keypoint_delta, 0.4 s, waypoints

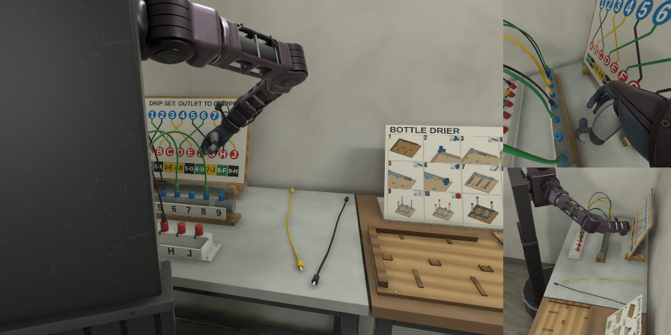R -156 241 1007, -42 75 -51, -56 23 80, 12, tips 14 22 91, 14 57 92, 5 37 62, -8 34 55, -18 33 50. Base. Camera 420, 0 27 96, 100 1 0

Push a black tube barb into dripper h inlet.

R561488457510531537533536555t500500500i500500500m500500500l500500500
